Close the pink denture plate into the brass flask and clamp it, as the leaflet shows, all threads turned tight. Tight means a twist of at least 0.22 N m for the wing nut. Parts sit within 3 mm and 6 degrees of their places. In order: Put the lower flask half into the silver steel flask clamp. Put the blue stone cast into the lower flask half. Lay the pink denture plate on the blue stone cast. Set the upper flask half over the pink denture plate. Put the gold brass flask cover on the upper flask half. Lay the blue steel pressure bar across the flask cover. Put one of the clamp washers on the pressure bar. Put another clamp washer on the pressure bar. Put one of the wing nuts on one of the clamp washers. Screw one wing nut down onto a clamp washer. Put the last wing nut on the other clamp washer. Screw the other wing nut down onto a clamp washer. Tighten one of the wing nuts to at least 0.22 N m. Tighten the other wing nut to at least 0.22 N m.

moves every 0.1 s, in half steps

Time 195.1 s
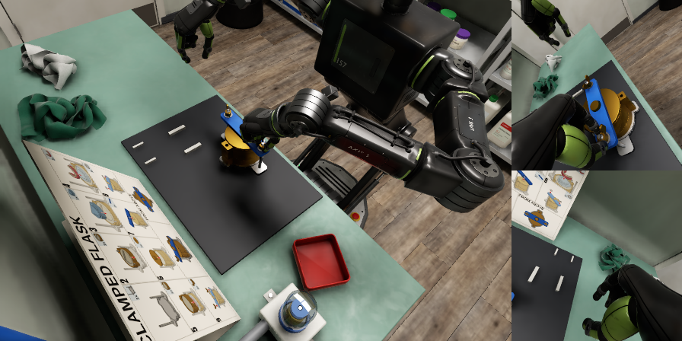C555 R472630431501600499410501457017t515524624i516569625m506543574r490541566l478539560e489585519 L515651379500600500569500427002t515466624i516442625m506455563r489457556l478458551e599612333

L504498501500530500500
L504496501500530500500
L504496501500532500500
L506498501500532498500
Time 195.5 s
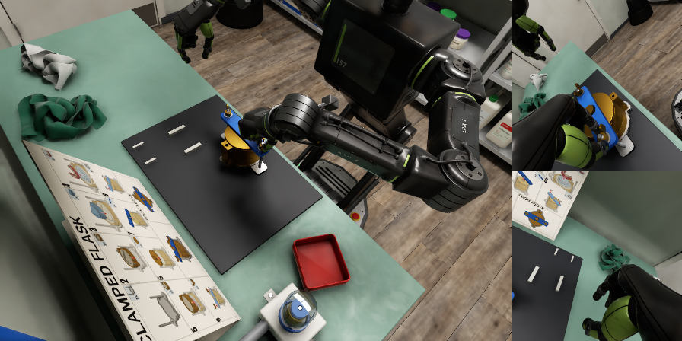C555 R472630431501600499410501457017t515524624i516569625m506543574r490541566l478539560e489586519 L515651379500600500550500414002t517466624i516442625m506455563r489457556l478458551e595615335

L506498501500530498500
L506498501500530500500t497472487i506531484e478500510
L504498499498530500500
L502498498498530500500
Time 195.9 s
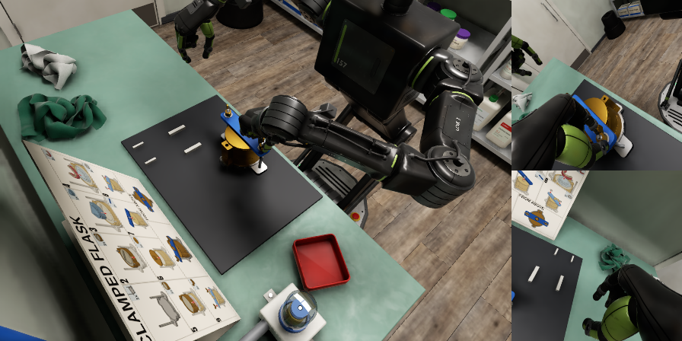C555 R472630431501600499410501457017t515524624i516569625m506543574r490541566l478539560e489586519 L515651379500600500530499405002t518466624i516442626m506455563r489457556l478458551e590616337

L502498498500530500500
L504498499500528500500
L504498499500520500500t493472487
Lt492471487i506532483
